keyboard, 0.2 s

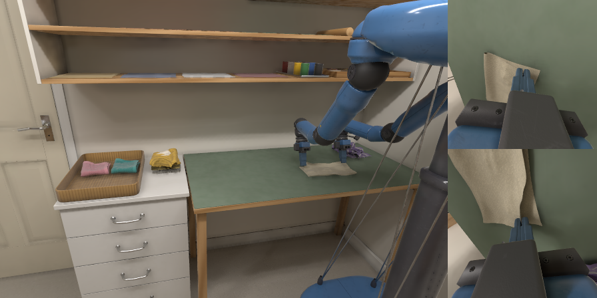R 708 588 1358, 7 93 -35, -15 36 92, 2. L 459 587 1306, 7 93 -36, -15 36 92, 2. Base. Camera 620, 1 36 93, 100 -2 0

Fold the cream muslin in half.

R> a3 f6 w8 k4 l1 z3 L> a1 f6 w5 k4 e1 l1 z3
